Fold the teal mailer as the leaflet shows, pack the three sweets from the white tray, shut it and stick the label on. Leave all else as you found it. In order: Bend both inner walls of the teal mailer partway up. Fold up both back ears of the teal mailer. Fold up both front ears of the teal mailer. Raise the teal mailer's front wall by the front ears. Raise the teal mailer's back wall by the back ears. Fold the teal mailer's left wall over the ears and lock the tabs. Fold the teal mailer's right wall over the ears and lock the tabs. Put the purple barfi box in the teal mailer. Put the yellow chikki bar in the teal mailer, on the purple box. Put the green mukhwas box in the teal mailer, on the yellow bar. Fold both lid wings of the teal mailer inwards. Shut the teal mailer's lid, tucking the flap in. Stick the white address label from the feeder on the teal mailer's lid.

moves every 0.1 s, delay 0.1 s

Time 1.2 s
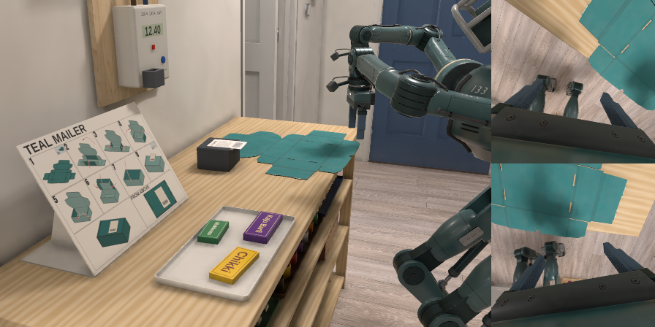C520 R599597684499600500500500600110e668548714 L582606600500600500500500600110e597563528

hold
R500497500 L500497500
R500491500e500491500 L500491500e500491500
R500482500e500482500 L500482500e500482500
R500476500e500476500 L500476500e500476500
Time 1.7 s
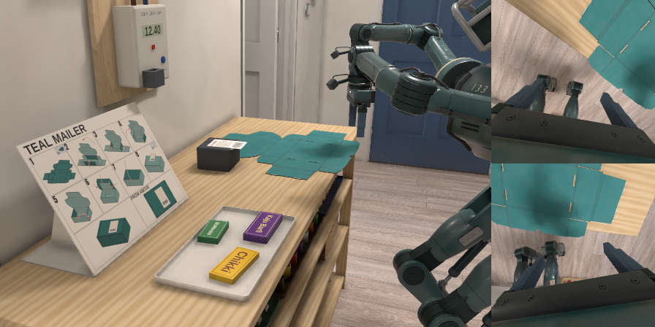C520 R599593684499600500500500600110e668545714 L582602600500600500500500600110e598559528

R500472500e500475499 L500473500e500475501
R500474500e500476499 L500474500e500476501
R500477500e500478500 L500477500e500478500
R500479500e500479500 L500479500e500478500
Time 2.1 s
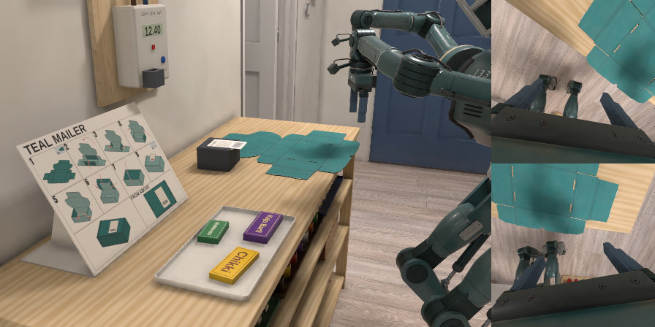C520 R599582684499600500500500600110e668535714 L582591600500600500500500600110e598549528

R500481500e500480500 L500481500e500480500
R500488500e500483501 L500487500e499484499
hold
hold
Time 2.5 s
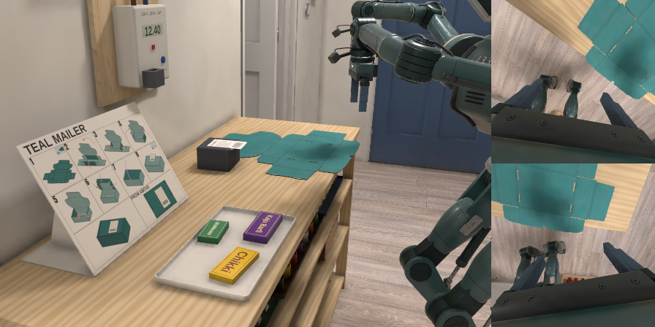C520 R599577684499600500500500600110e668528714 L582586600500600500500500600110e597543528

R500500500
hold
hold
B500499499
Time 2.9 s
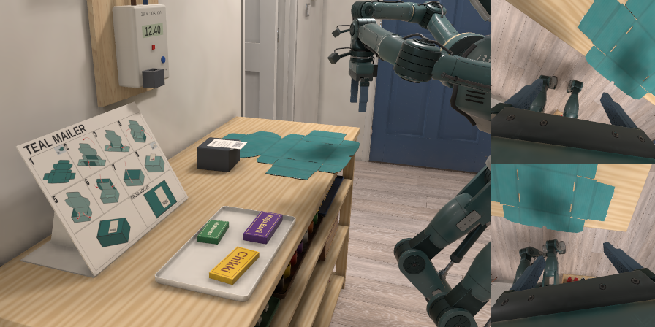C520 R599577684499600500500500600110e668528714 L582586600500600500500500600110e597543528

B501496496
B503490490
B506484484
B507478479
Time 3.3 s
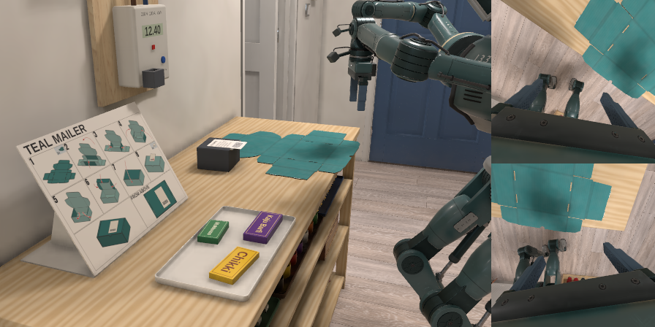C520 R601577690499600500502500600110e670528718 L582586606500600500502500600110e595543534

B508474474
B509470470
B511466466
B511463464
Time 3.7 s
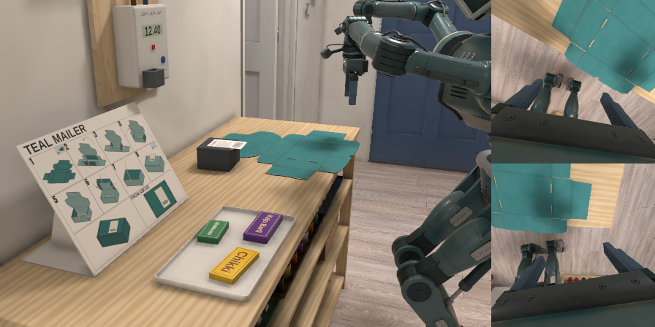C520 R606577709499600500511500599110e678528731 L580586627500600500511500599110e587543554

B511462463
B511463463
B511464463
B511465464
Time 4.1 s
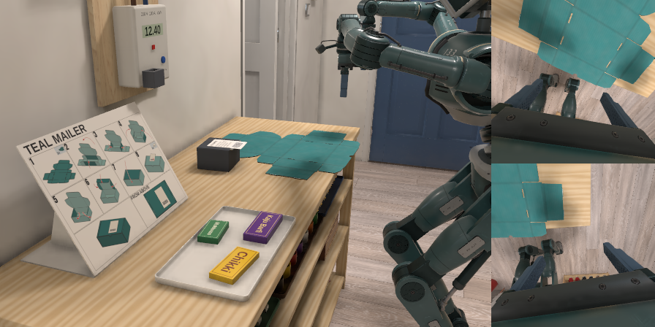C520 R614577730499600500520500598110e686528743 L580586651500600500520500598110e581543574

B510467467
B509471471
B508475476
B506480481
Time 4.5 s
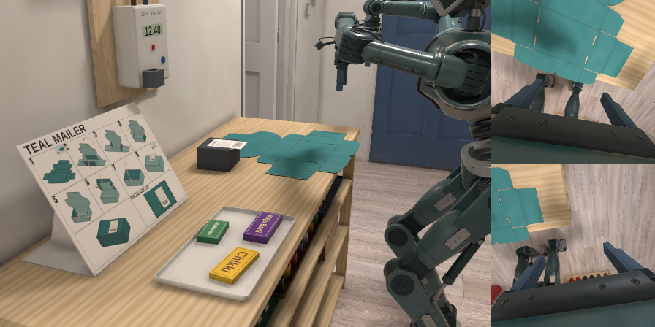C520 R625577751499600500530500595110e700528759 L583586676500600500530500595110e576543602

B505486486
B503492491
hold
hold
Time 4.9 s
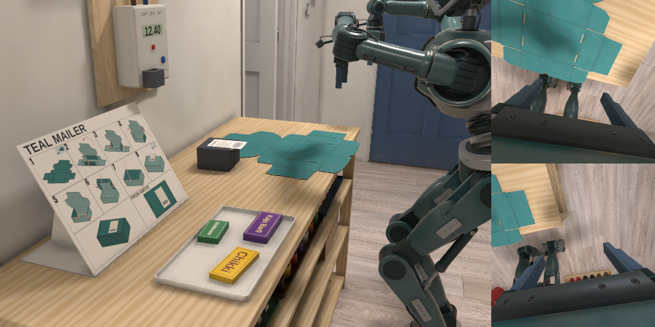C520 R628577757499600500533500594110e703528762 L584586683500600500533500594110e575543610

hold
hold
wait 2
L501500500500499499500
L504501501501498497500
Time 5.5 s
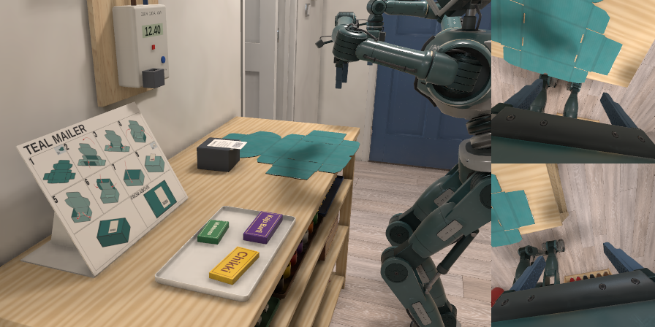C520 R628577756499600500533500595110e703528762 L585586682500600500533500595110e575543610

L508501502503497494500e498502496
L511501503504495491500e498501494
L514500504505493489500e498500494
L518498505505492486500e497503492
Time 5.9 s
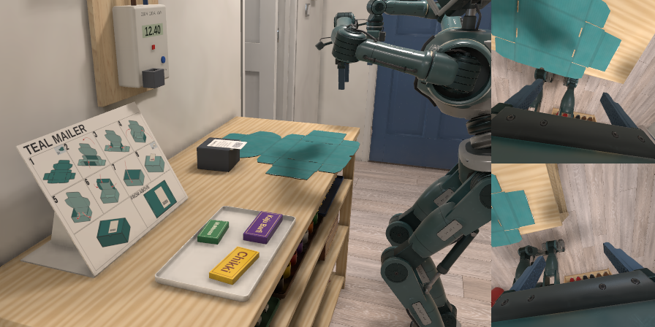C520 R628577757499600500533500595110e703528762 L587586683508600504528494596110e575543608

L521496506506490483500e496505490
L523493507506487480500e496505489
L526489508506485476500e496505488
L526484509506483473500e495507485
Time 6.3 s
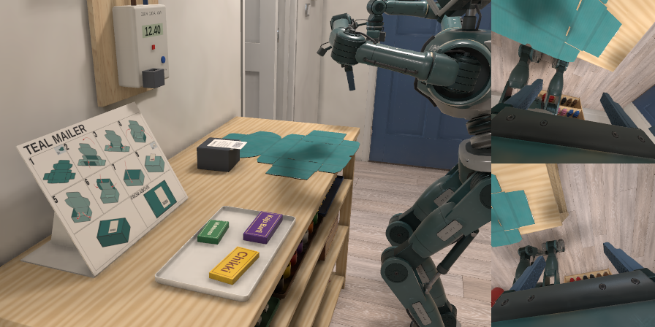C520 R628577757499600500533500595110e703528762 L597584686533593517507480598110e573545603

L525479510506481471500e495508484
L522472511504479468500e495509482
L519466512502477464500e496508482
L512460513501476461500e496508481
